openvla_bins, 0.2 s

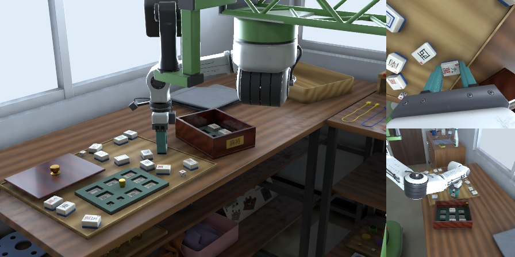R -100 54 1580, 1 93 37, 2 -37 93, 41. Base. Camera 675, -1 -93 -38

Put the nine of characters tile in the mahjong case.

128 128 128 128 128 128 76 128 128 128
